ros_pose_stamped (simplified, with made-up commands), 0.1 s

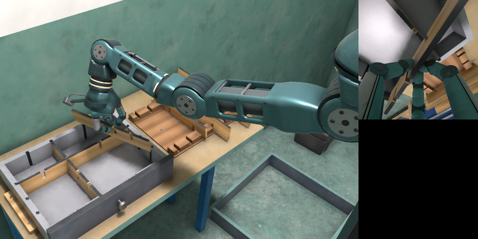R 646 -151 134, -5 -24 -97, -22 -95 24, 2, tips 0 -15 152, 5 3 151, -6 3 148. Base. Camera 273 624 895, 16 -74 -65, -97 -25 5
pose: {position: {x: 0.6461, y: -0.1514, z: 0.1342}, orientation: {x: 0.986, y: -0.111, z: -0.014, w: 0.121}}
gripper: {position: 0.0017}
thumb: {thumb_x: 0.0000, thumb_y: -0.0154, thumb_z: 0.1522}
index: {index_x: 0.0049, index_y: 0.0028, index_z: 0.1508}
middle: {middle_x: -0.0055, middle_y: 0.0032, middle_z: 0.1484}
base: {forward: 0.0000, left: 0.0000, turn_left: 0.000}

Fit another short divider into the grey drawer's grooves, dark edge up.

pose: {position: {x: 0.6456, y: -0.1396, z: 0.1334}, orientation: {x: 0.977, y: -0.206, z: -0.012, w: 0.056}}
gripper: {position: 0.0265}
thumb: {thumb_x: 0.0000, thumb_y: 0.0129, thumb_z: 0.1346}
index: {index_x: -0.0249, index_y: -0.0141, index_z: 0.1229}
middle: {middle_x: 0.0201, middle_y: -0.0116, middle_z: 0.1266}
